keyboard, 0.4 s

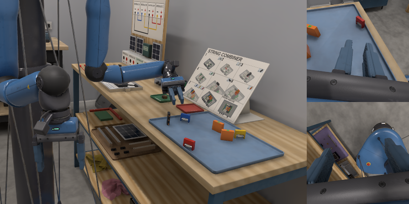R -210 418 674, 9 99 -8, -99 8 -11, 94. L 125 359 1113, 19 38 -90, -98 16 -13, 23. Base. Camera 472, 2 32 95, 100 -8 0

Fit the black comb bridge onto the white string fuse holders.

L> a25 f22 w21 k3 e4 j7
